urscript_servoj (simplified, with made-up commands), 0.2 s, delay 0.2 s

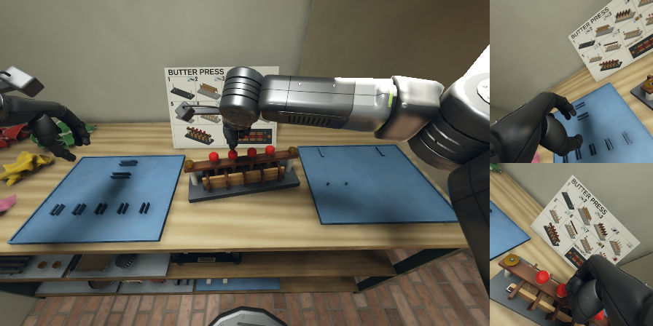R joints 113 8 -95 90 70 -73 71, 538 88 160, 0 0 -100, 97 26 0, 0, tips 21 44 81, 17 50 125, 7 44 74, -10 40 66, -22 38 60. L joints 146 87 -107 120 80 -89 46, 418 416 237, 0 -1 -100, -97 -26 0, 36, tips 15 -21 124, 24 -72 126, 7 -72 125, -10 -40 66, -21 -39 59. Torso joints 191. Base. Head 6 37. Camera 154 11 495, 69 8 -72, 10 -100 -1
right: servoj([1.9724, 0.1474, -1.6501, 1.5654, 1.2136, -1.2818, 1.2438])
right: rq_move(255)
right: set_thumb([0.021, 0.044, 0.081])
right: set_index([0.017, 0.050, 0.125])
right: set_middle([0.007, 0.044, 0.074])
right: set_ring([-0.010, 0.040, 0.066])
right: set_little([-0.022, 0.038, 0.060])
left: servoj([2.5444, 1.5243, -1.8737, 2.1026, 1.3926, -1.5556, 0.8008])
left: rq_move(159)
left: set_thumb([0.015, -0.021, 0.124])
left: set_index([0.024, -0.072, 0.126])
left: set_middle([0.007, -0.072, 0.125])
left: set_ring([-0.010, -0.040, 0.066])
left: set_little([-0.021, -0.039, 0.059])
set_torso([0.191])
set_base([0.000, 0.000, 0.0000])
set_head([0.1002, 0.6484])

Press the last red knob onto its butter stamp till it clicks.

right: servoj([1.9768, 0.0114, -1.6244, 1.4733, 1.2163, -1.3230, 1.2749])
right: set_index([0.017, 0.049, 0.125])
right: set_little([-0.023, 0.039, 0.060])
left: servoj([2.5443, 1.5239, -1.8738, 2.1035, 1.3922, -1.5559, 0.8016])
left: set_index([0.024, -0.073, 0.126])
left: set_middle([0.007, -0.073, 0.125])
